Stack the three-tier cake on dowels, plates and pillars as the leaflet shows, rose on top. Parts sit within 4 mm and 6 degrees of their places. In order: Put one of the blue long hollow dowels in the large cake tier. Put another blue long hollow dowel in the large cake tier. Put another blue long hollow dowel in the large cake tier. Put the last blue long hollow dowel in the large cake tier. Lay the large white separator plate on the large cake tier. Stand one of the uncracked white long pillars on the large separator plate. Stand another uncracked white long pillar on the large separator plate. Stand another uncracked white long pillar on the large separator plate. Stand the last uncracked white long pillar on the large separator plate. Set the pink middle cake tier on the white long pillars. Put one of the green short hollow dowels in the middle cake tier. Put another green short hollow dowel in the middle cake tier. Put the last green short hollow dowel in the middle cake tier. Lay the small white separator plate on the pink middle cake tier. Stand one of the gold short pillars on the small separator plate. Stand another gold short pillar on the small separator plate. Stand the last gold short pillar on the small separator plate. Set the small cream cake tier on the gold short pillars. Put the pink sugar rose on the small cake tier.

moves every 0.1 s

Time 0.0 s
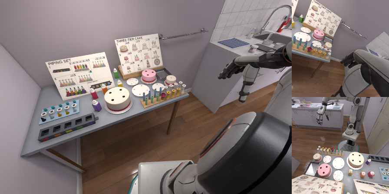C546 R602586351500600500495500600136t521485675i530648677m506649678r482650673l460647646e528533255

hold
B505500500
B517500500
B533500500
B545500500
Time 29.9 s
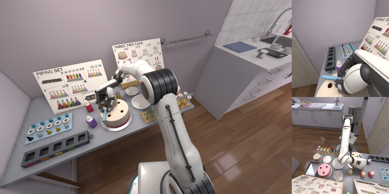C546 R436635356503571430400500496000t522550676i523582678m509562596r486559585l469557577e509558318

Rt500498500i500501500
Rt500497500i500502500
Rt500497500i499503500
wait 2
Ri500501500
hold
Rt500499500i500502500m500500502r500499502l500499502
Rt500498500m500499504r500498504l501498503
Ri499503501m500500507r500497505l501498504
Rm500499505r500498504l501499504
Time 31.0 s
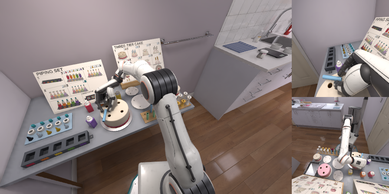C546 R436635356503571430400500496007t522545676i522587678m509561600r486557589l470555580e509558318

Rm499500503r500500503
R501495499m499500502r500501502l500500502
R501485498502499500500r500501502
R500479496506498500500t500495501i500504500l500500501
R499483493511497499500t499493501i500506500m500501501
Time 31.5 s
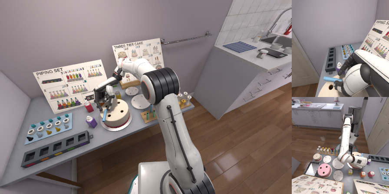C546 R436630355504574433400500495009t522544676i522589678m509561604r486557593l469555584e509556315

R499490490516496497500r500500501
R500494489517496497500t500497500m499500501l501500501
R499496489518496498500
R500498490518496498500
R499498489518495498500
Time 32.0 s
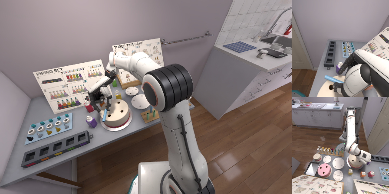C546 R435629352512590459401508489018t521539677i522593678m508562606r486557594l470555585e512545301

R499498489518496497500i500501500
R499497488518496497500
R500498488518496498500
R500499488518495498500i501501500m499500500
R500499488518495498500
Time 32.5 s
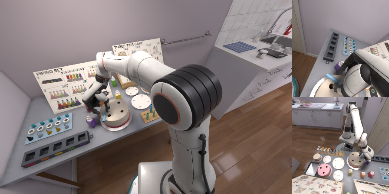C546 R435629348519598492403518485018t521539677i523594678m508562606r486557594l470555585e517537285

R499499488517496498500
R499499489518496498500m499500500
R500500489518496498500i500501500
R500500488518495498500m499500500
R500501488518495497500i501501500
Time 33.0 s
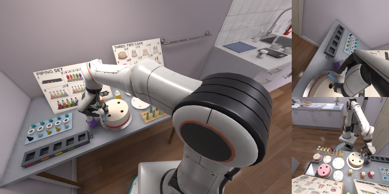C546 R434630344523594526405528485018t521539677i524594678m507562606r486557594l470555585e525533271

R500501489517496497500m499500499
R500501489517496498500
R500502489518495498500
R500502489518495497500m499499500
R500502489517496497500
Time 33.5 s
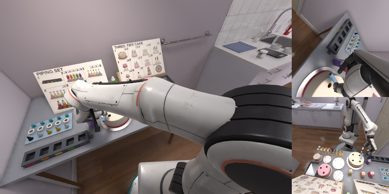C546 R434630340525578557408537489018t521539677i525594678m506562605r486557594l470555585e532532263

R500502490516496498500
R501502492513496499500m499500500
R501502495509497499500
R501500498i501500500m498500500
hold
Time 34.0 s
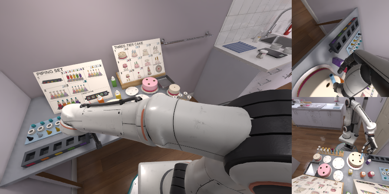C546 R433630338523564573409542492018t521539677i526594678m505562606r486557594l470555585e535532262

R501500500500500500500
Rm499500500
Rm498500500
Ri500501500
Ri501500500m498500500
R502499501m498500500
hold
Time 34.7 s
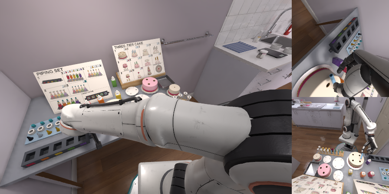C546 R434630338523564573409542492018t521539677i529594678m502562605r486557594l470555585e535532262

Rm498500500
Ri500501500
hold
Rt500501500i500502500
R502502500i499499499
R504506500r499500500
R505509500501500500500t500501500i499500500
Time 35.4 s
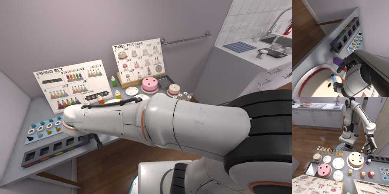C546 R435632338524564573409542492017t522539677i530594678m501561605r486557594l470555585e535532262

R505509500i499502500
R505508500
R506508500
R504505500i499501500
Ri499501500
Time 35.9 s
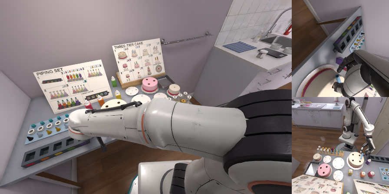C546 R436636338524564573409542493018t522540677i530597678m501561605r485557594l470555585e535532262

R501500500i499501500
Rt500504500i499497500r499500500
Rt500505500i499498500
R501500500i499506500m500501500
Rt499500500i499505500
Rt500502499i500500499m500501499r500500499l501501499
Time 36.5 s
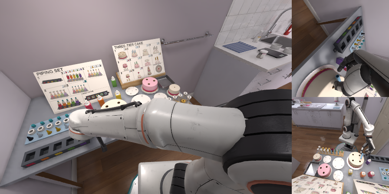C546 R436637338524564573409542493015t522544677i530601678m501561605r484557594l470555585e535532262

Rt499500500i499504500m500500501r499500500l501500500
Rt500502500i499498500m500500501r500499500
Ri499495500r500500501
hold
Ri500493500
Ri500493500
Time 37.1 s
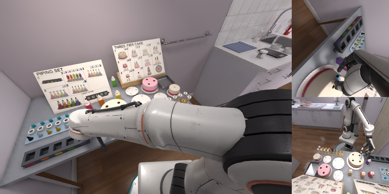C546 R436637338524564573409542493012t521546676i530599678m501561605r484557594l469555585e535532262

Ri499493500
Ri499492499
Ri499492499
Ri499492499
Ri499493500
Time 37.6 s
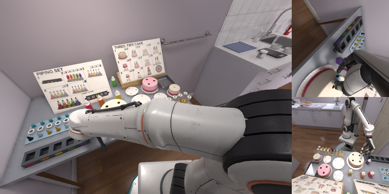C546 R436637338524564573409542493010t521546676i531594678m501561604r484557594l469555585e535532262

Ri499503500
Rt500506499i499499499m500501499r500500498l501501498
Rt500501500m500501501r500500499l501500500
Ri499493500
Rr500500501
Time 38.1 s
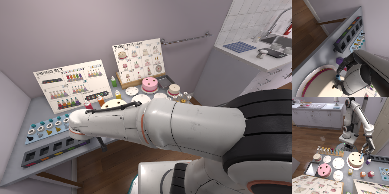C546 R436637338524564573409542493007t521548676i531592678m501561604r484557593l469555585e535532262

Rt500498500
Rt500503499i499501498m500501500r500500499l501501499
Rt500499500i499499499m500501501r501500500l501500500
Rt500503501r501500500
Rt500502501i499503501r500500501
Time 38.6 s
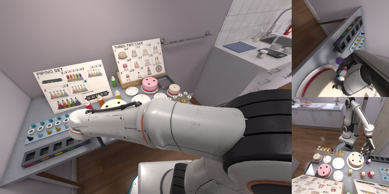C546 R436637338524564573409542493006t521548676i531590678m501561604r485557594l470555585e535532262

Rt500504500i499501500
Rt500505500
Rt500505500i499500500
Rt500499500i499501500
Rt500498500
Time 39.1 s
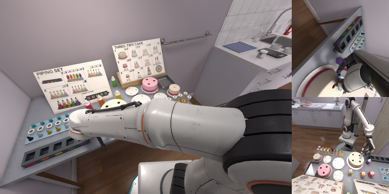C546 R436637338524564573409542493002t521554677i531592678m502561605r485557594l470555585e535532262

hold
Rt500501500i499505500
Rt500505498i499501499m499500499r500500498l500501499
Rt500501500i499504500m499501501r501500500
Rt500504500i499501500
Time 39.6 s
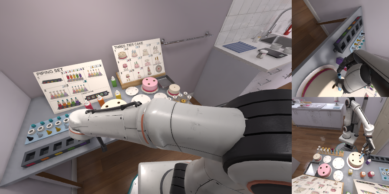C546 R436637338524564573409542493002t521554676i530595678m501561604r485557593l469556584e535532262

Rt500501501i499502501l501500501
Rt500504500i499501500
Rt500504500
Rt500504500r499500500
Ri499501500
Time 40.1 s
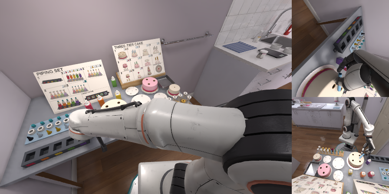C546 R436637338524564573409542493001t521558677i531598678m501562605r486557594l470556585e535532262

hold
hold
Ri499501500
Ri499505500
Rt500503498i499501499m500500499r500500498l501500499
Rt501508497i500495498m500500496r500500496l501500496
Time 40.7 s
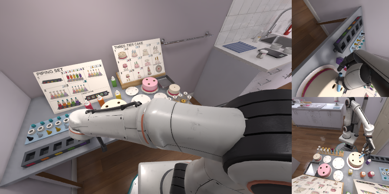C546 R436637338524564573409542493001t522560676i531603678m501562605r485557594l470556585e535532262

Rt501511496i500489498m500499495r500500496
Rm500499495r500500496l501501496
Rm500499495r500501496l501501496
Rt500499500i498502500m501499495r500501496
Ri497502501m503500495r500501496l501501497
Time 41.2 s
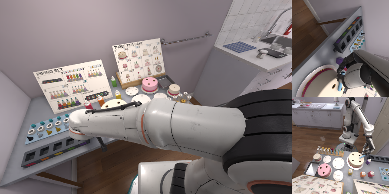C546 R436637338524564573409542493000t523570673i530593676m502561598r485558587l470557579e535532262

Rt499489504i495507502m503501508r500500506l500498506
Ri495504502m503501509
Rt499493503i496502501r500500507
Ri497498500m502501503l501500502
Ri499495499
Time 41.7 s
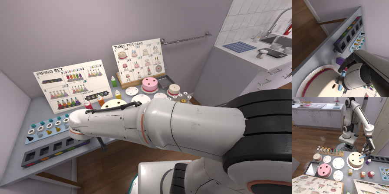C546 R436637338524564573409542493000t521560677i524600679m506561604r485557594l469555585e535532262

hold
Ri499496500m500501501
Ri499497500
Ri499497500
Ri500495500
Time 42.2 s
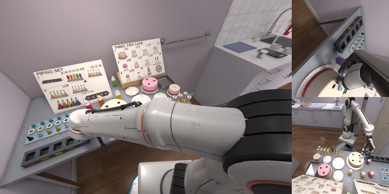C546 R436637338524564573409542493000t521560677i524596678m507561605r485557594l470555585e535532262

hold
Ri500496500
Ri500495500m499501500
Ri501495500
Ri501495500
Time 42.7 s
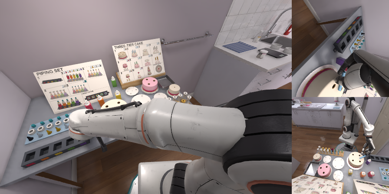C546 R436637338524564573409542493000t521560677i524591679m506562605r485557594l470555585e535532262

Ri501494500
Ri501494500m499500501
Ri501494500
Ri501494500
Ri501494500
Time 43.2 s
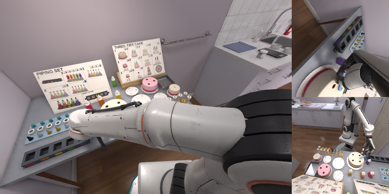C546 R436637338524564573409542493000t521560677i526582679m505562606r485557594l470555585e535532262

Ri500494500
Ri500494500
Rt500505499i500495498m500500499r500500499l501500499
Rt501509497i501491496m501500496r500500496l501501497
Rt500504499i500497498m502499495l501500496
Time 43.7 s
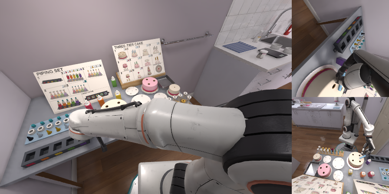C546 R436637338524564573409542493000t521560677i527576679m505562604r485557593l470556584e535532262

Rt500504498i500495498m502500495r500500496l500501497
R502498498t501502499i501496499m501500498
R505497493t501497499i501500499m501500501r500500501l500500501
R506495488t501491500i500505500m501500504r500500503l500500502
R506493486500500499500t500489500i499508500m501500505l501499504
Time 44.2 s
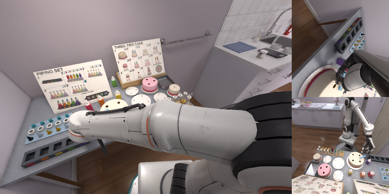C546 R438636335523564573409542493000t522557676i528577678m508561602r485557591l469556582e537532261

R503490486500500496500t500494501i499504501r500500503l501500502
R500488486499499491500t500493500i499507500l501500502
R497484485499498487500t500490500i498510500
R496482483499498485500t500485500i497515500
R497483484499499486500t500482500i496517500
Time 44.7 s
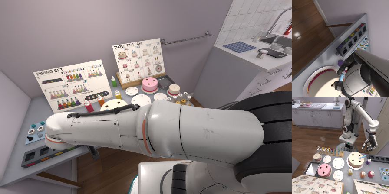C546 R438628327531559574418556489014t521541677i525592679m508562605r486557594l470556585e536532261

R498487487499499489500t500485500i498514500
R499492492499499493500t500491500i498509499m501500500
R500496497
R500499499500501499500
Ri499500500
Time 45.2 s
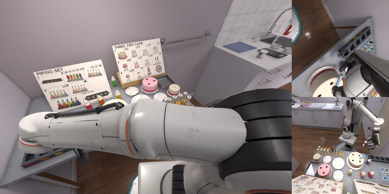C546 R437624323537556574425565488035t521527677i522606678m509562605r486557594l470556585e532532262

hold
R501499501t500499500i500502501m499500501
Rt500491502i501510502m499502509
Rt500477502i502525502m498513542
Rt500467500i506534499m498550566
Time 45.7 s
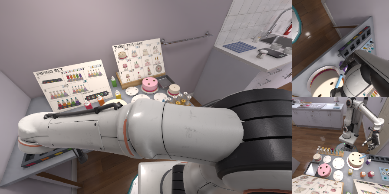C546 R437624323537556574425565488062t521512679i523624680m507566633r486557594l470556585e531532262

Rt500468497i508526498m500581559
Rt500479496i506514498m501573530
Ri506509498m502538504
Rt500496499m501514499
Rm501505500
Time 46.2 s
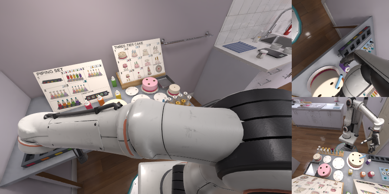C546 R437624323537556574425565488136t521485675i532648677m508645677r486557594l470556585e531532262

Ri501501500
hold
hold
R499501501500499496500t500504501i500492501m500496500
R497502502500498491500t500510502i500488501m500490500
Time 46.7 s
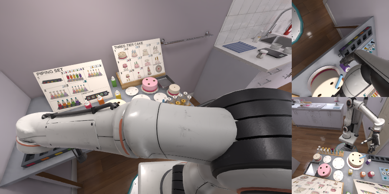C546 R437625323539555574428568487136t521486676i533644678m509647678r486557594l470556585e530532263

R494504504500498487500t500512502i500488501m500488500
R493505505500497485500t500513501i500489500m500488500
R492505505500497484500t500510500i500488500m500488500
R493505505500497483500t500508499i500489500m500488500
R493505505500497483500t500509499i500489500m500488500
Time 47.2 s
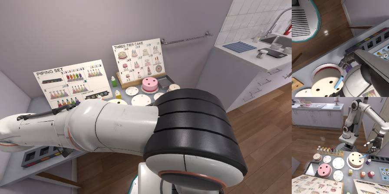C546 R433627326549542576452586483101t521504677i533625678m509627678r486557594l470556585e512535266

R493505505500496483500t500510500i500489500m500488500
R493505505500496484500t500512500i500489500m500488500
R493506505500497483500t500511500i500489500m500488500
R493506505500497483500t500510500i500488500m500488500
R493506504501497483500t500510500i500488500m500488500
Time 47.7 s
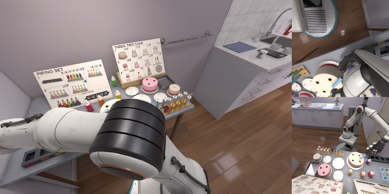C546 R429629329554527580483596480066t521520677i533607678m509608678r486557594l470556585e493543269

R494505504501497483500t500510500i500487500m500488500
R494506505500496483500t500510500i500494500m500489500
R494506505500496483500t500510500i500494500m500495500
R494506505501497483500t500510500m500496500
R494508505501497483500t500502499i500495499m500498499r500500499l500500499
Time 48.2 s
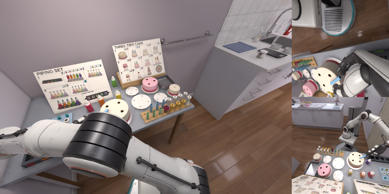C546 R426631332555510583515597479039t521535677i533596678m509596678r486557594l470556585e477555271

R495511504501497484500t500501500i500499500m500499500r501500500l501500500
R497515503501497488500t499500500
R498516503501498492500t500506500i500498500m500498500r500500499l501500499
R500510502t500502500i501500500m501500500r499500500l500499500
Rt500502500m501500500
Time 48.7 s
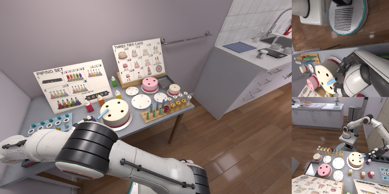C546 R424638333553500585532593480035t521538676i534594678m509595678r486557593l470555584e468565272

Ri500502500m500501500r500500501l500500501
hold
Rt500502500i500496500m499497500
R502499504t500505500i500495500m500495500
R504499508t500504499i500498499m500498499r500500499l500500499
R506499510t500501500i500498500m500499500r500500499l501500500
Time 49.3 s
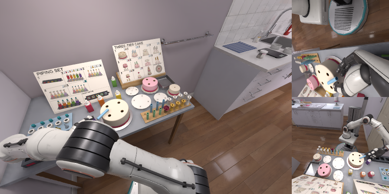C546 R425637335552500585531593480028t521541676i534591678m509591678r486557594l470556585e468564273

R507499509t500501500m500499500
R506500509t500505499i500496500m500497500r500500498l501500498
R506500508t500501500i500499500m500499500r500500501l500500501
R504499505t500502500i500499500m500499500r500500501l499500500
Rt500498501i500501500l500500501
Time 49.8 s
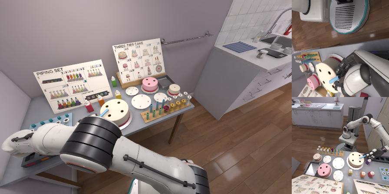C546 R427637339552500585531593480024t521544676i534589678m509590678r486557594l470555585e470563275

Ri500501500
Rt500501500i500497500m500498500
Rt500505500i500495500m500496500
R501499501m500496500
Rt500504500i500497500m500496500
